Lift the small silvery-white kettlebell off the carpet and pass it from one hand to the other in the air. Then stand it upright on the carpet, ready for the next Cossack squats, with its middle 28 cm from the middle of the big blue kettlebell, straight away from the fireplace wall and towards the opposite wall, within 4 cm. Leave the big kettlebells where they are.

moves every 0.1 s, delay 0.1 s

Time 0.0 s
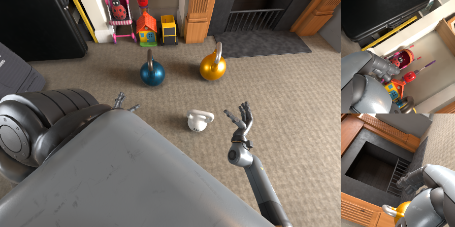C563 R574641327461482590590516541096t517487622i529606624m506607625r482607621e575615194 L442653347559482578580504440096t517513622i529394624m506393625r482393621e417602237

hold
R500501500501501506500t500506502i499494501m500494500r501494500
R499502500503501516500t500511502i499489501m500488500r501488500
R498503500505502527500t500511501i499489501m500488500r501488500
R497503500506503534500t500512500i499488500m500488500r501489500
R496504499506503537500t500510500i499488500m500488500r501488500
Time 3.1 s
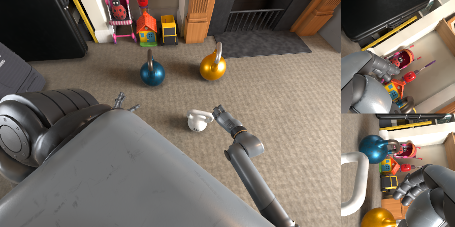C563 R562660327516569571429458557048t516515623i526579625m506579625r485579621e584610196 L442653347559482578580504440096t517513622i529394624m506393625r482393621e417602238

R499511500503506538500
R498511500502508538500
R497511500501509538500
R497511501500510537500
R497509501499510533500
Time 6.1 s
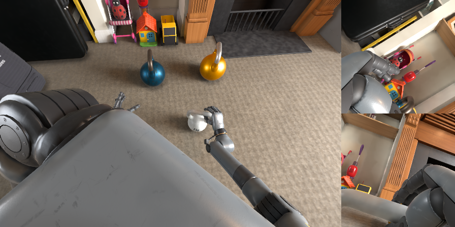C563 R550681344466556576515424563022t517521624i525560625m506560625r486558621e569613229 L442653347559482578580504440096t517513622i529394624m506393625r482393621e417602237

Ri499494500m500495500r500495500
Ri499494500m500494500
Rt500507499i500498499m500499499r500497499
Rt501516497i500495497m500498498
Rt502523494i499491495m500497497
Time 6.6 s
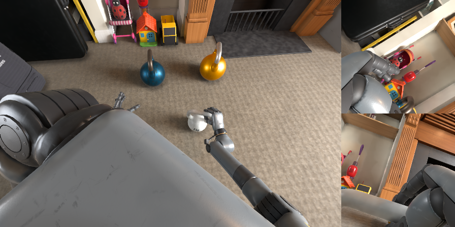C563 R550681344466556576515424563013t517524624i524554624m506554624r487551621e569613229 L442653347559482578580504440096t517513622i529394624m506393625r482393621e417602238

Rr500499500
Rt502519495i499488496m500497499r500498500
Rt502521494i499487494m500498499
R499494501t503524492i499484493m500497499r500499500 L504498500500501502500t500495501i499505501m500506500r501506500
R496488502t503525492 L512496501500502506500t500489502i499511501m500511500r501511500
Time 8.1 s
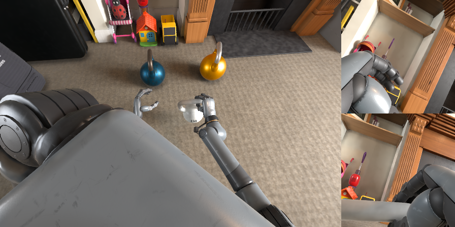C563 R532659353465555576515423562006t513527623i524552623m506548621r487549621e566616221 L475648349575519563549547427053t517489623i527420625m506419625r484420621e418602237

R486498504e489503506 L526498498504509516500t500499500i500501500m500501500
Re494502502 L523499498505509516500t500503500
R498495499 L522499498505509516500
L521500497504509515500
L520501497504510515500i500499500
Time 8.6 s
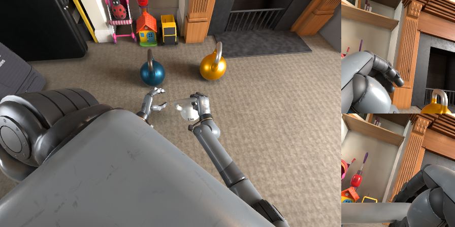C563 R526659354466555576515423562006t512527623i524551623m506548621r487549621e561617224 L489648348576539553520563425047t517485623i526422625m506421625r485421621e418603239

L519501497505510515500
L517500497505509513500
L514500497504507511500
L509500498503504507500
L503499499502502503500
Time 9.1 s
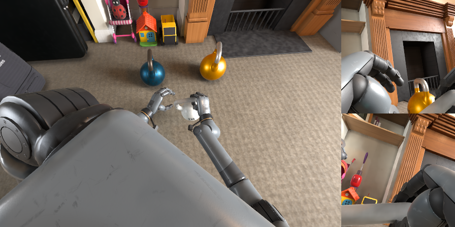C563 R527659355466555576515423562006t511528623i524551623m506548621r487549621e561617224 L498650346572553544491570429048t517485623i526421625m506421625r485421621e416604243

hold
hold
R501496499
hold
hold
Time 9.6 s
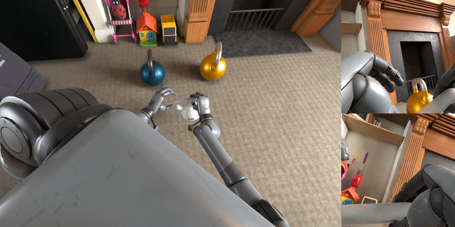C563 R527659355466555576515423562006t512527623i524551623m506548621r487549621e561617224 L498650346572554544489571430048t517485623i526421625m506421625r485421621e416604243

L500498499
hold
hold
hold
L502500496500496499500
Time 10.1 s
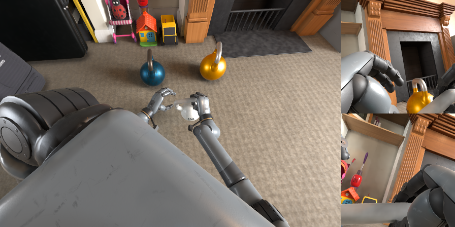C563 R527659354465555576515423562006t512527623i524551623m506548621r487549621e561617224 L498649346572554544489571430048t517485623i526421625m506421625r485421621e416604243

L506501494500492498500
L514506496500489498500
L521511500500488498500
L525515507500491499500
L524517514500495499500e530516510
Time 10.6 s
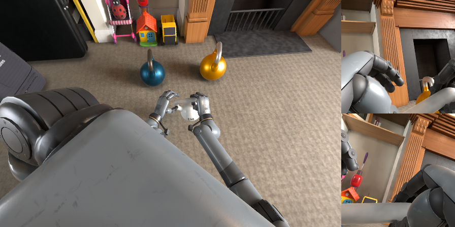C563 R527659354465555576515423562006t512527623i524551623m506548621r487549621e561617224 L507655346564552556505571430048t517485623i526421625m506421625r485421621e436610234

L521515515e516515519
L517512514500499500500t500497500i500503500m500503500r500503500e509511519
L513509512t500495500i500505500m500505500r500505500
L510507509m500505500
L505504505t500496500i499505500m500505500r500505500
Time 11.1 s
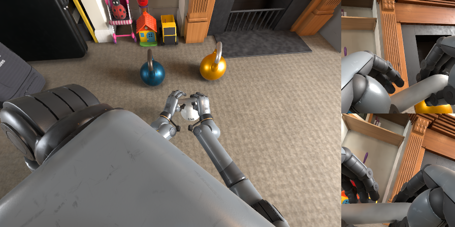C563 R527659354466555576515423562006t512527623i524551623m506548621r487549621e561617224 L515661353563551558507571430042t517482623i526425625m506424625r485424621e441615243

Lt500496500i499505500m500505500r500505500
Li499505500m500505500r500505500
Lt500496500i499506500m500505500r500505500
Lt500496500i499506500m500505500r500505500
Lt500496500i499506500m500505500r500505500
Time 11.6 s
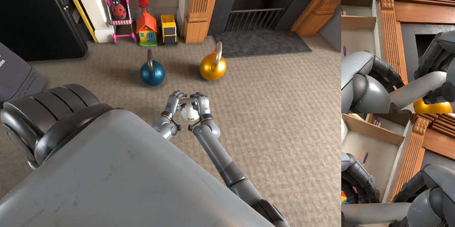C563 R527659354465555576515423562006t512527623i524551623m506548621r487549621e561617224 L516662354563552558507571430029t517477624i525432625m506432625r485431621e443616244

Lt500496500i499506500m500505500r500505500
Lt500499500i499506500m500505500r500505500
Lt500501500i499506500m500505500r500505500
R500495499499500500500 Li500501500m500505500r500505500
Lm500505500r500505500
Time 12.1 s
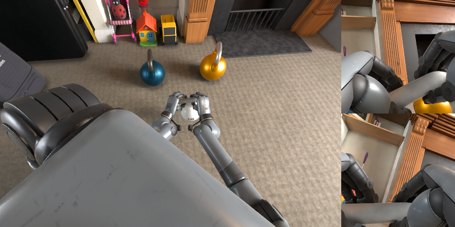C563 R527659354465555576515423562006t512527623i524551623m506548621r487549621e561617224 L516662354563552558507571430020t517477624i525440625m506440625r486440621e443616244

Lm500505500r500505500
Li500500499m500505500r500506500
Lm500506500r500506500
Lt500492499i500505499m500501499
Lt501484497i499510498m500502498
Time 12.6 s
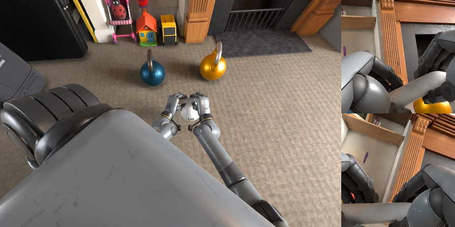C563 R526659354465555576515423562006t512527623i524551623m506548621r487549621e561617224 L516662354563552558507571430016t517476624i525439625m506447625r487448621e443616244

Lt501485497i499509498
Lt501487497i499511497m500502499r500501500
R500500501t505520494i499491496 Lt501485496i499514495m500503499
Rt501507499i500497499 L500497499t502484495i499515494m500503499
Rt500499500i500501500m500501500 L500496499t502481494i499516494m500503499
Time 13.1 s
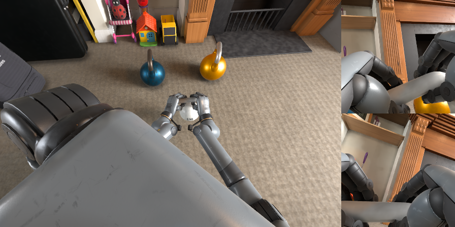C563 R526660355465555576515423562007t512526623i524551623m506548621r487549621e561617225 L516663354563552558507570429009t517470623i525441625m506450622r487449621e443616244

Ri500502500m500502500r500502500 L500494499t503479493i499517493
Rt501502499i500503500m500503500r500503500 L500493500t504477492i499518493m500502499e495499500
Rt501505499i500504500m500503500r500504500 L500492500e494499501
Rt502504499i501508501m500508501r499508500 L500492499t505477492i498519493m500503499r500502500e495499500
Rt505500499i501515501m500518502r499515501 L499492499
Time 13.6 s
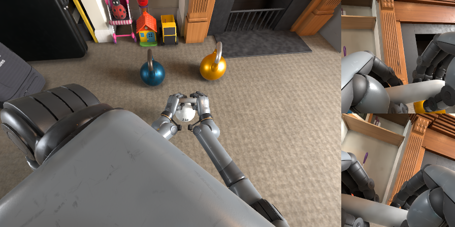C563 R526659355465555576515423562021t511516623i524556623m506552621r487553621e561617224 L516661354563552558507570429004t515468622i524443625m506453621r487449621e441616244

Rt507495500i502519501m500523503r498519501 L499492500
Rt507492500i502518501r498521500 L499492500t507476492
Rt506494500i501513500m500514501 L500491500
Rt505496500r499509499 L500491500
Ri500503500 L500490500t507475491i499515493
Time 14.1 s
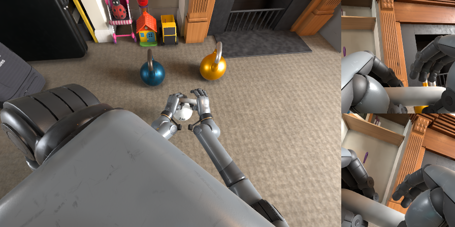C563 R527659355465555576515423563053t519508623i526578625m506577624r485577621e561617224 L516660354563552558506571430004t513469622i524445625m506454621r487451621e441616244

Rt499501501r500502500 L499491499
Rt497504500 L499492499
Rt497506500 L498490498
R500499499t498506500
L499492499
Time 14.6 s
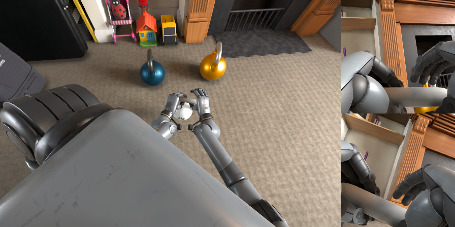C563 R527659355465556576515424563053t518511623i527580625m506580624r484580621e561617224 L516658354563552558506571430003t511469622i524445624m506454621r487451621e441615243

hold
hold
hold
L500494500
R500498499 L500493500
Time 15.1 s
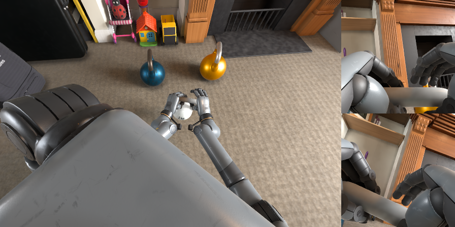C563 R527659355465556576515424563050t517514623i527580625m506580624r484580621e561617224 L516658354563552558506571430003t511469622i524445624m506454621r487451621e441615243

hold
hold
hold
R503493493t500497500i500503500m500503500r500503500
R508487485t500494500i501506500m500507500r499506500
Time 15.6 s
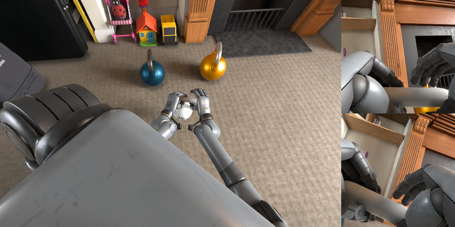C563 R527658353465556576515424563050t517513623i527580625m506580624r484581621e561618222 L516658354563552558506571430003t511469622i524445624m506454621r487451621e441615243

R515483477m500506500
R520480473 L497494500
R527480472 L488495504500501501500
R532483475 L476497509500503501500
R535488481 L464499514500505501500
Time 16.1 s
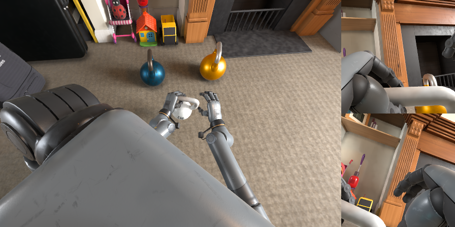C563 R538650341466556576515424563061t517508623i527585625m506586624r484586621e563620206 L513658356564552557505571430003t512469622i524445624m506454621r487451621e440615244

R537491487501500500500 L455501518500506502500
R532494493 L450503520500506502500
R524498497 L449505521500506502500
R513499499500501500500 L449508521500506503500
L451510520500506502500
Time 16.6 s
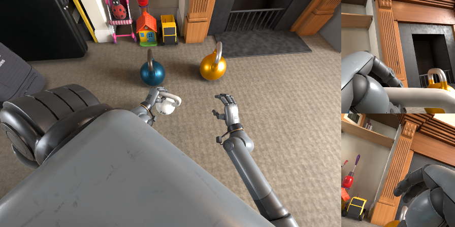C563 R555647336466556576515424563061t517508623i527585625m506586624r484586621e579614200 L486663367568555548493571430003t511469622i524445624m506454621r487451621e412607265

L456514518501506502500
L463517516501505502500
L473519511500504502500
L482518507500503501500
L490515504500502501500
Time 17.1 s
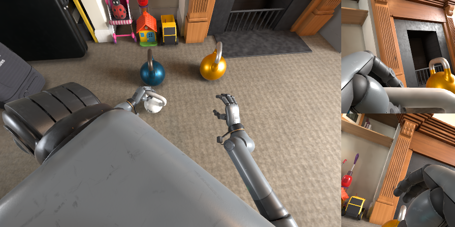C563 R555647336467556576515424563061t517508623i527585625m506586624r484586621e579614200 L469676374571556542484571431003t511469622i524445624m506454621r487451621e410603283

L495512502
L493507504
L489509506500500501500t506482495i499511496
L487509507t501495499i500504499m500501500
L488506506500500501500t498505501i500499500m500500499
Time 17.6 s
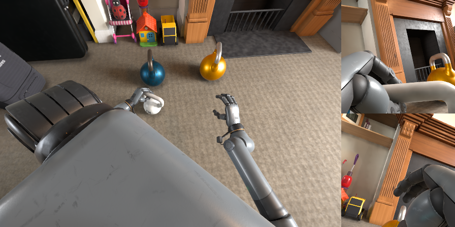C563 R555647337467556576515423563061t517508623i527585625m506586624r484586621e579614201 L465681378572556542484572432000t514464621i524445624m506453622r487451621e414606288

L492505503t497506501i500499500m500499500r500498500
R500500500 Lt498505501i500499500m500498500r500497500
Lt499504500i500499499m500497500r500496500
Lt501506500i501494499m500492501r499493500
Lt503511500i501488499m500481502r499486500
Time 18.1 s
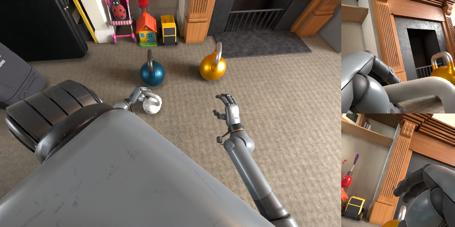C563 R555647337467556576515423563061t517508623i527585625m506586624r484586621e579614201 L463682379572556542484571432011t511472622i525440624m506450621r487447621e416606291

Lt504515501i502484499m500476503r498475501
L499501499t504517501i502478499m500475502r498475500
R499500500 L498502498t503516501i502482500r498482500
L498503498t502510500i501489501m500486500r499490499
R499501500 Lt501503500m500492500r499494499
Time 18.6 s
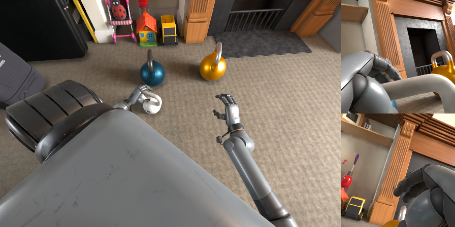C563 R555647337466556576515423563061t517508623i527585625m506586624r484586621e579614201 L462683378571556542483571432058t516492624i527415624m506421624r484419621e416606290

Lt500499500i500500501
hold
Lr500499500
L497498499
L490492495
R500499500 L483485490
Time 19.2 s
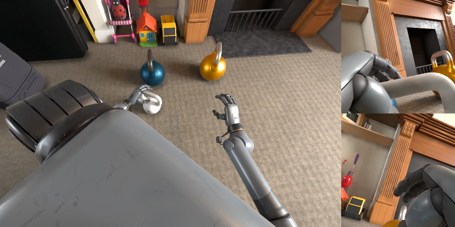C563 R554647337467556576515423563061t517508623i527585625m506586624r484586621e579614201 L461683378571556541483571432062t517493624i527414625m506414624r484414621e416606290

L475477486
L470470485
L469466485
L473466488500500499500
L480471492e479473491
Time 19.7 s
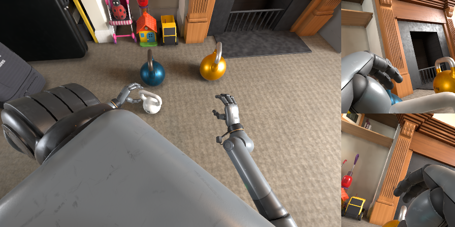C563 R554647337467555576515423562061t517508623i527585625m506586624r484586621e579614201 L448670371571557541483571432062t517493624i527414625m506414624r484414621e400594281

L488479496
L495490498
hold
hold
hold
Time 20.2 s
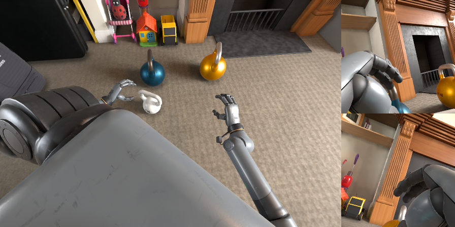C563 R555647337467556576515423563061t517508623i527585625m506586624r484586621e578614201 L442661368572556541484571432062t517493624i527414625m506414624r484414621e394586278

hold
L500499501
L501498502
hold
hold
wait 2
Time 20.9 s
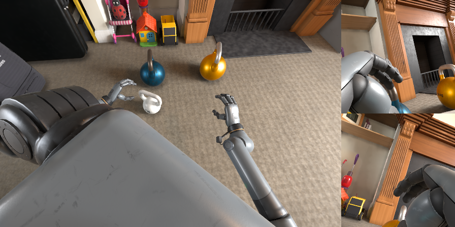C563 R554647337467556576515423563061t517508623i527585625m506586624r484586621e578614201 L442660369572556541484571432062t517493624i527414625m506414624r484414621e394586278

hold
hold
hold
hold
hold
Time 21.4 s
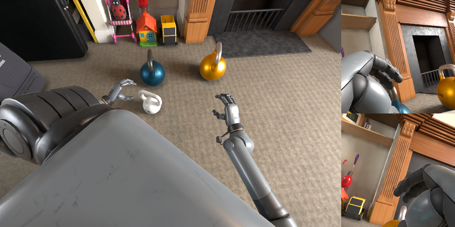C563 R554647337467556576515423563061t517508623i527585625m506586624r484586621e578614201 L442660369572556541484571432062t517493624i527414625m506414624r484414621e394586278

done
